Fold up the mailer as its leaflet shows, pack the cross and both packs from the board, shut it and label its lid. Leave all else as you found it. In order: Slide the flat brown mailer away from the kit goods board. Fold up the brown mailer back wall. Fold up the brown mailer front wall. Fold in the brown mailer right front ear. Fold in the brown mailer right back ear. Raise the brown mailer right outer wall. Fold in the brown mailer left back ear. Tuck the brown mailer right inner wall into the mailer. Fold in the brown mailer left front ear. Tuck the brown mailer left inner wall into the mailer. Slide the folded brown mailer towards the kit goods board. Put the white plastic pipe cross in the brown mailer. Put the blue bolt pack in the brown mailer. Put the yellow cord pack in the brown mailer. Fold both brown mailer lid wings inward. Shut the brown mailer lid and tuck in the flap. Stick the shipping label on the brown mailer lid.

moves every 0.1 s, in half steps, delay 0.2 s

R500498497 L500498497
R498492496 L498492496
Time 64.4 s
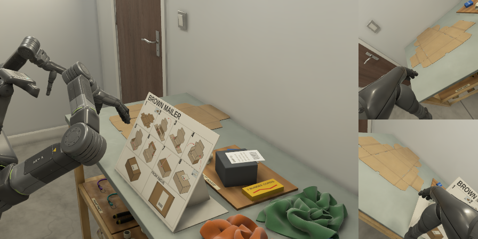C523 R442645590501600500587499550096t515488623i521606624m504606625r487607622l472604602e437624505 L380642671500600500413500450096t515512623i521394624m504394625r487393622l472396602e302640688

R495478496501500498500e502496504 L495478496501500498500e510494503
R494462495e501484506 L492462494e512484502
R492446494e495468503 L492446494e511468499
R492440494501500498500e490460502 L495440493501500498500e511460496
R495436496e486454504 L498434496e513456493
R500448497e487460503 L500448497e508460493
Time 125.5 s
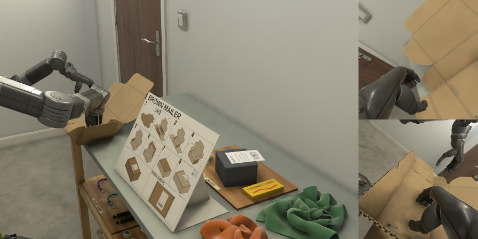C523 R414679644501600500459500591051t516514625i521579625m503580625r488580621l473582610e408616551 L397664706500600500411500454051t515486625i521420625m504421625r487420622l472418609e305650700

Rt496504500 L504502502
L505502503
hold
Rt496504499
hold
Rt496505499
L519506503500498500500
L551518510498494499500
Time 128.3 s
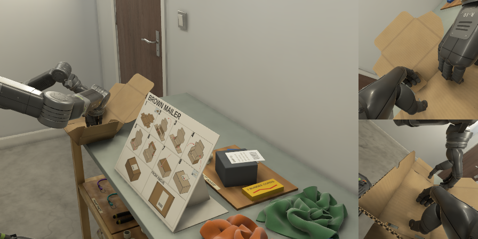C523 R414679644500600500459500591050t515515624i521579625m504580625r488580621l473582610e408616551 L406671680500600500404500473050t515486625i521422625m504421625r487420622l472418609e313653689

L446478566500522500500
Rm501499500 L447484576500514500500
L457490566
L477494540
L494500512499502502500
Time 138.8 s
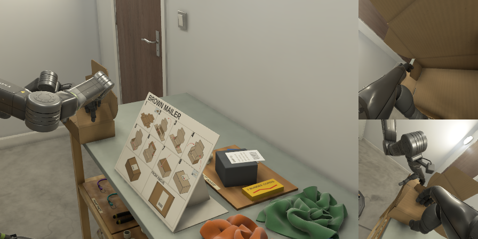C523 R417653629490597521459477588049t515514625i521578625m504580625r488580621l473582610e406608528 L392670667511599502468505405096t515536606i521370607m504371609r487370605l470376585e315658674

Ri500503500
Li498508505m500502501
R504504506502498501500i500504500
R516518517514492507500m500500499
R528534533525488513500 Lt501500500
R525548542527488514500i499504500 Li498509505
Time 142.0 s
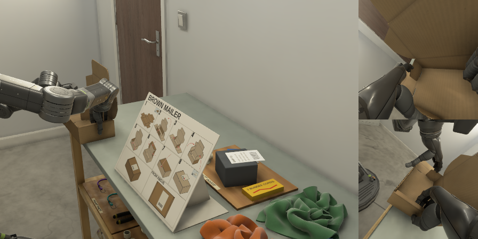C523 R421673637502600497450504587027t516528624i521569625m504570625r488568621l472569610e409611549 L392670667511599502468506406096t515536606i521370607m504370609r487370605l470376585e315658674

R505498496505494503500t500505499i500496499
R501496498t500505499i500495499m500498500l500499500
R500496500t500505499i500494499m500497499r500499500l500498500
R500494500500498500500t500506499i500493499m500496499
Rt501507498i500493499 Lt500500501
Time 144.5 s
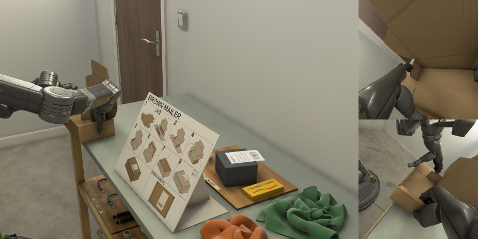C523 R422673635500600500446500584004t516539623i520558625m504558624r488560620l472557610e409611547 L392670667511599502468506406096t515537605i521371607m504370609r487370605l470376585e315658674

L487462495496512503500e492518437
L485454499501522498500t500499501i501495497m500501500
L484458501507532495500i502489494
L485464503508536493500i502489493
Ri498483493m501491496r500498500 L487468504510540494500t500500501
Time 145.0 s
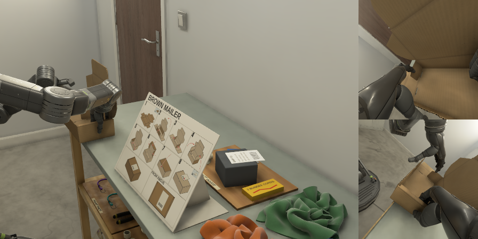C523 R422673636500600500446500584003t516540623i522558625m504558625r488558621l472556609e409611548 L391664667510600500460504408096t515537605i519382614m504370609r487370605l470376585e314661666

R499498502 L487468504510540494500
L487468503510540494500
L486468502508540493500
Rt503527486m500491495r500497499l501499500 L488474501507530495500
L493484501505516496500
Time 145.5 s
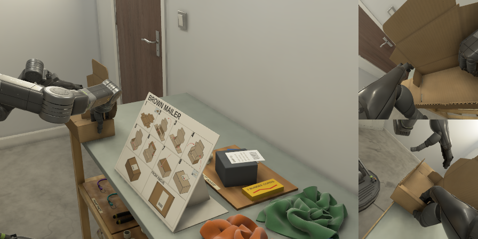C523 R422673636500600500446500584003t516540623i520558625m504558625r487557621l472556609e409611548 L388656667516599504434514426096t515536607i521371608m504371609r487370605l470376585e309661675

L497494501501504498500
hold
hold
hold
hold
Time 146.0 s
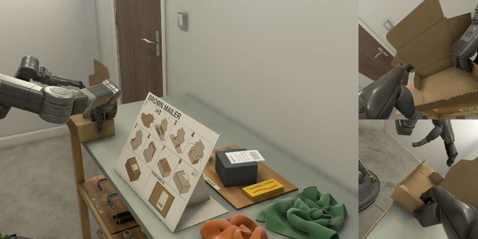C523 R422673636500600500446500584003t516540623i520558625m503557624r487557621l473556609e409611548 L387653667519598505425518436096t515536607i521371608m504371609r487370605l470376585e306661679

L496498500
L494498499
hold
L496498500
hold
hold
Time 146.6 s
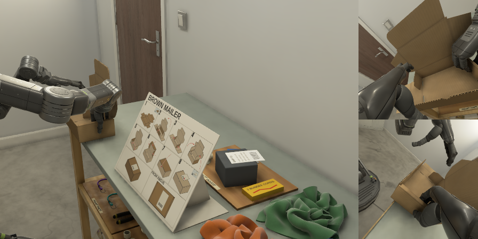C523 R422673636500600500446500584003t516540623i520558625m503557624r487556621l473556609e409611548 L387653667519598505425518436096t515536607i521371608m504371609r487370605l470376585e306661679

Le504490522
L498498499e511472557
Rt502527487l500499500 Le519454586
Le521442594
Le524438589
Le524430584
Le526426576
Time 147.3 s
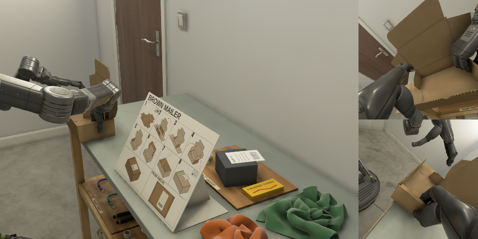C523 R422673636500600500446500584003t516540623i520558625m503557624r487556621l473555609e409611548 L387653667519598505425518436096t515536607i521371608m504371609r487370605l470376585e309654692

Le525422569
Le527420561
Le528416555
Le527416548
Le518440530
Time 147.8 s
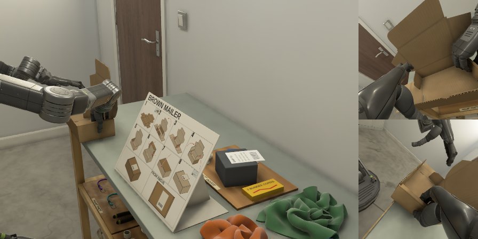C523 R422673636500600500446500584003t516540623i520558625m503557624r487556621l473555609e409611548 L387653667519598505425518436096t515536607i521371608m504371609r487370605l470376585e315636709

hold
hold
Rt501526487m501490495l499500500
L497498501
L498498499t500499501i500500501m500501501r500500501l501502502
L498496470497506496500t500493506i500506505m500506505r500506506l502506507
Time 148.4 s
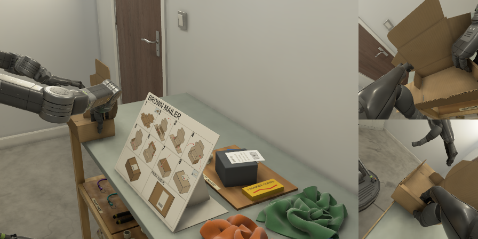C523 R422673636500600500446500584003t516540623i520558625m503557624r487556621l472555609e409611548 L387653667519598505425518436096t515536607i521371608m504371609r487370605l470376585e319625715

L500494426494512490500t500488510i500512510m500512510r500511510l502511511
L505496395491518486500t500488509i500513510m500512509r500513510l501512510e542524454
L511500387490522484500t500491506i500512509m500512509r500513509l501512509e541522451
L518508395492526485500t500495503i500513508m500512508r500513508l500510507e533518458
L524518400492532485500t500497502i500513507m500512506r500513506l500510506e524518463
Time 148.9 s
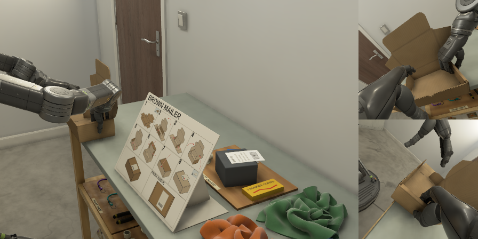C523 R422673636500600500446500584003t515540623i520558625m503557624r487556621l472555609e409611548 L388653653525597499421520441096t515525616i521382617m504382618r487381615l472389598e323628711

L531524406494536486500t500497502i500515505m500513504r500513503l500508505e518516469
L535526410494538486500t500495502i500513502m500513501r500512501l500506503e516514474
L527520435495528488500t500491504i500510500m500512500r500512500e512508481
L512510468496514494500t500489505i500510500m500511500r500512500l500504502e504504493
Lt500489504i500505500m500505500r500505500l500500501e498500499
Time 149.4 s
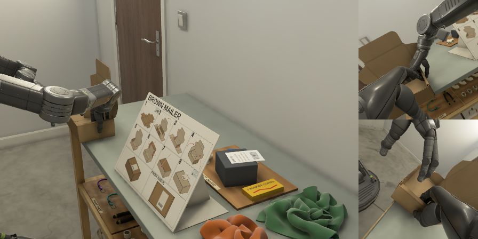C523 R422673636500600500446500584003t515540623i520558625m503557624r487556621l472555609e409611548 L395657630534593487411527463096t515518620i521403626m504401625r487401621l472402605e329631702

Lt500490502i500505500m500505500r500504500l500501501
Lt500490501r500502500l501503501
Lt500490500l501505502
Ll500503501
Lt499500500i500501500m500501500l500503501
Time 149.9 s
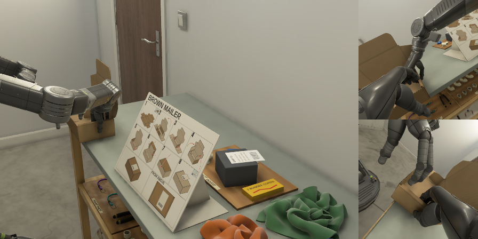C523 R422673636500600500446500584003t516540623i520558625m503557624r487556621l472555609e409610548 L396658628535592484410528466075t515501625i521412625m504411625r488410621l472405607e330632700

Lt500494501i500506501m500504500
Lt500498499i500499500m500501500
Lt501494500i500503500m500501500
Lt501485499i500507499m500503499
Lt500501500i500498500m500499500
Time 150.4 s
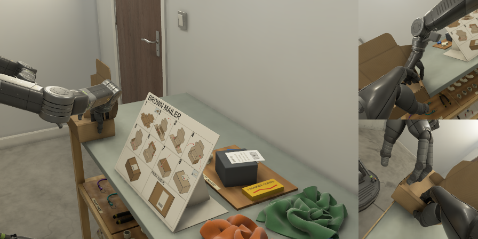C523 R422673636500600500446500584003t515540623i520558625m503557624r487556621l472555609e409610548 L396658628535592484410528466065t515494625i521414626m504413625r488411621l473412610e330632701

hold
Rm501489494l501500500
hold
L499500502
L508516506
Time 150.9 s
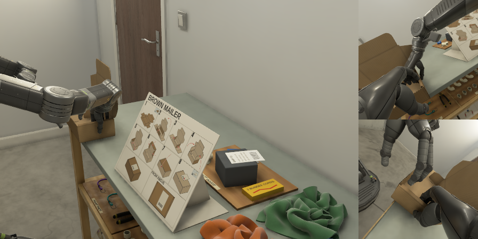C523 R422673636500600500446500584003t515540623i520558625m503557624r487556621l472555609e409610548 L396658628535592484410528466067t515494625i521412626m504412625r488411621l473412610e330632701

L517540511
L517548511
L508540506
L501532503
L496536503
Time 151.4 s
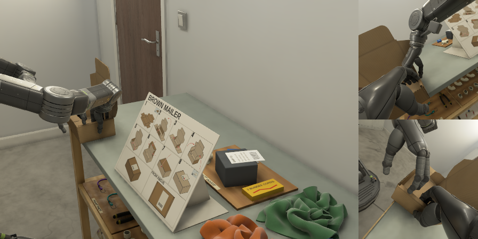C523 R422673636500600500446500584003t515540623i520558625m503557624r487556621l473555609e409611548 L399664629535592484410528466068t515494625i522411625m504412625r488411621l473412610e328634701

L495532504i497505500
Li497508501e500502500
L497524505i496510501
Li496512501
R496490500500498500500 Li496514501
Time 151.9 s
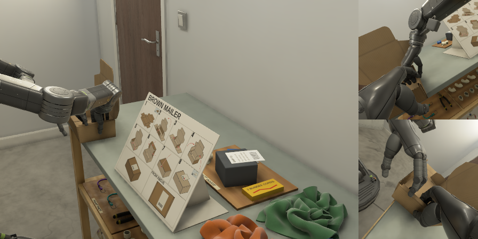C523 R422674636500600500446500584003t515539623i520558625m503557624r487556620l473555609e409611548 L400667629539591484411532466071t515494625i523404624m504412625r487411621l473412610e326636700

Li496515502
Li496516502
Rt500516494i500489496m501494497r500499500 Li495517502
Rt500503499i500498499m500499499r501500500 Li495518501
Rt500499500i500501500m500501500r500501500l500501500 Li495519500
Rt500499500i500502500m500502500r500502500l500502500 Li496520500
Rt500499499i500502500m500502500r499503500l500503500 Li496521500
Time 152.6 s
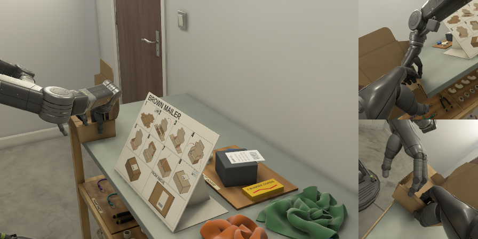C523 R422673636500600500446500584005t515538623i520559625m503557624r487556621l473555609e409611548 L400667629540590484412533466071t515495625i522406625m504412625r487411621l473412609e327635701

R499498502t500498500i500502500m500502500r500503500l500503500 Li496522500
Rt500491500i500506499m500508500r500509500l501507500 Li496523500
Rt500490501i501507499m500510500r500509501l500507500 Li496524499
Ri501507499m501509501l500508500 Li496525499m500499500
Ri501503500m501502501l499507500 Li496525499
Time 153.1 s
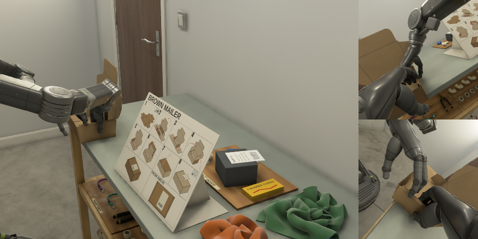C523 R422673636500600500446500584013t515535623i520564626m503562624r487560621l473559609e409611548 L400667629540590484412533467070t515495625i522407625m504412625r487411621l473412609e327635701

Ri501499501 Li496526499
Rm500497500 Lm501498501
Ri500497500 Li496527498
Li496528498m501497501
hold
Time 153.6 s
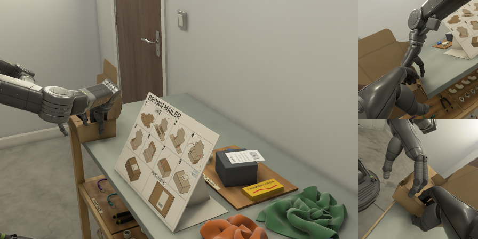C523 R422673636500600500446500584027t515526624i521569626m504568625r487567622l473569609e409611548 L400666629540591485412533466069t515495625i522408625m503413625r487411621l473411609e327635701

Ri500498500 Li496529498
Li496530497m502497500
Lm502496500
Li496531497
hold
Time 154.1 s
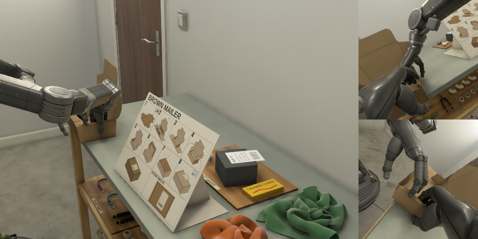C523 R422673636500600500446500584026t515526624i521568626m504567625r487567622l473569609e409611548 L400666629540590485412533466069t515495625i522408625m503413625r487411621l473411609e327635701

R499496502 Li496532497
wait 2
Li496533496
Ri500499499 Lm502496501
Ri500498499m500499500r500498500l500498500 L489526503i496524499m502499501r500502500l499500500
R497498501500502500500t500504501i500499500m500496501r500495500l500495500 L481500511500498513500t500495500i498514500m501504501r500505500l500503500
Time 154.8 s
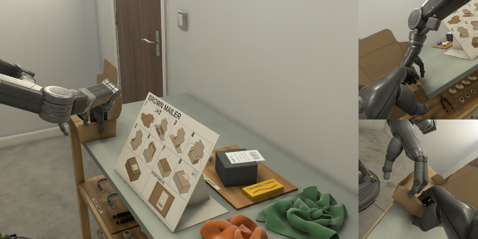C523 R422672636500600500446500584026t515526624i521567626m504567625r487567622l473569609e409611548 L401666629540590485412533466069t515495625i522409625m504412625r487411621l473411609e327635701

R497498501500506500500i500501500m500496500 L469468520t500491500i499513500m500505500r500505500l500503500
R497498501500508500500t500504500m500495500r500495500l500495500 L460446538503498513500i499506500r500505500l500501499e495468536
R497496501500508500500t500506500m500499500r500495500l500495500 L457438552504498509500t500498500i499503500m500505500r500505500l499498499e487458547
R495496502500508500500t500503499r500498500l500498500 L452452572508498511500t500502500m500501500l499498498e472456560
R493496501500506500500t501511497i500495499m500498499 L450470584510500512500t500497500i500505500m500501500l499501498e451460565
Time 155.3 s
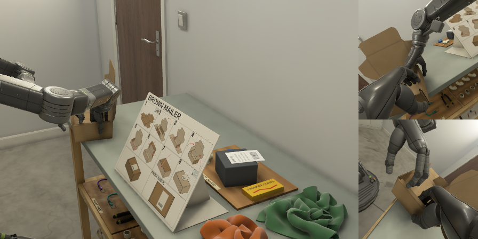C523 R422672636500600500448500586022t515529625i521568625m504563625r487562622l472565609e409610547 L396662632535592485410529466054t515488625i521421625m504417625r488416621l474417611e326633704

R493496501500506500500t501518494i500490498m500494498 L448482592511500510500t500501500i500501500m500502500l499499499e437460569
R494496499t502521492i499488497m500493497 L448484597511500510500t500498500i500501500m500502500l499499499e429456569
R491496495t502518494i499489497 L446484596511498510500i500499500l500501500e424454564
R488496489500498500500i499488497m501493497r500499500l500499500 L449484595512498511500l500502500e422450559
R485496486500494500500t502514495 L447484594512500511500
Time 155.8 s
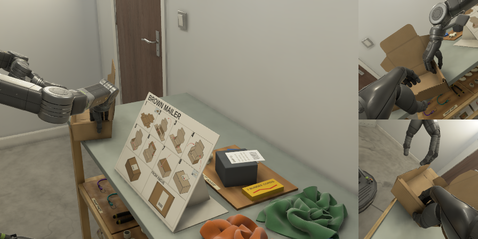C523 R421672636500600500453500588013t515536623i521566625m504562625r487560622l472562609e409610545 L385655652528596493409524467051t515487625i521422625m504420626r488420621l472416610e315623719

R485498486500492500500t502514495 L448486592512500511500
R484498487500492500500t502515495l500499500 L449484595511500510500
R486500488500494500500 L451486592511498510500
R490500488500496500500 L464488565
L480492530504500505500
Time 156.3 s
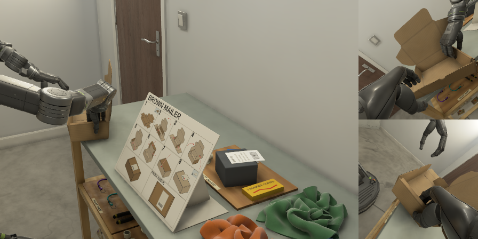C523 R418672633500600500449500586012t515537623i521566625m504561625r487559622l473561609e409610543 L372651675520598502407519469051t515486625i521421625m504420626r488420621l472418609e293611731

hold
hold
L501500498
hold
hold
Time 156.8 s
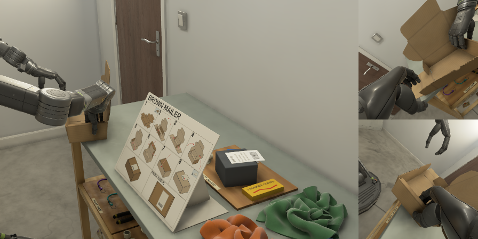C523 R417672632500600500448500585012t515537623i521566625m505561625r487559622l473561609e409610541 L367650683516599505406517469051t515486625i521421625m504420626r488420621l472418609e284606734

R496498498
Ri500488496m500493497r500499500l500499500 L499500497
hold
hold
hold
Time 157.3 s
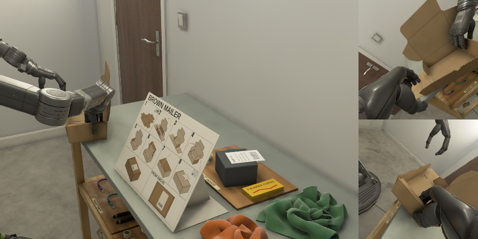C523 R417672632500600500448500585012t515536623i521565625m504561625r487559622l473560609e409610541 L367650683516599505406517469051t515486625i521421625m504420626r488420621l472418609e284606733

Rt501510497i500493498m500496499
Rt500502500i500499500m500499500
Rt500499500i500501500m500501500r500501500l500501500
Rt500499500i500501500m500502500r500502500l500502500
Rt500499499i500502499m500502499r500503500l500503500
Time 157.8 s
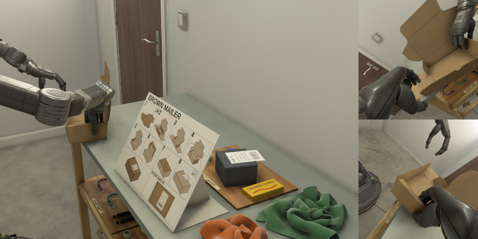C523 R417672632500600500448500585014t515535624i521566625m504561625r487558622l473560609e409610541 L367650683516599505406517469051t515486625i521421625m504420626r488420621l472418609e284606733

Rt500499499i500502499m500502499r500504500l500504500
Rt500491500i500507500m500508500r500509500l500509500
Rt500483500i500514500m500512500r500515500l500512501
Rt499479500i499518500m500515500l500513500
Rt500487500i499516500m500512500r500511500l500512500
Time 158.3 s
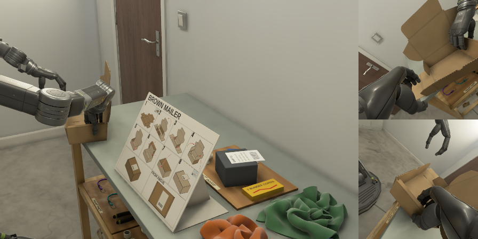C523 R417672632500600500448500585027t515528624i521573625m504568625r487566622l473567609e409610541 L367650683516599505406517469051t515486625i521421625m504420626r488420621l472418609e284606733

Rt500496500i500504500m500508500r500506500l500508499
Ri500495500m500504500
Ri501491500
Ri500492500m500499500
R498488499i500494500m500497500
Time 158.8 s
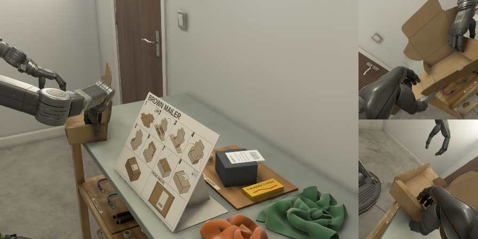C523 R417672632500600500448500585056t515514624i521585625m504583625r487579622l473582609e409610541 L367650683516599505406517469051t515486625i521421625m504420626r488420621l472418609e284606733

R502464501
R504438500500502500500i500497500
R506426501m500499500
R504434500500502500500i500500501
R502460501i500501500
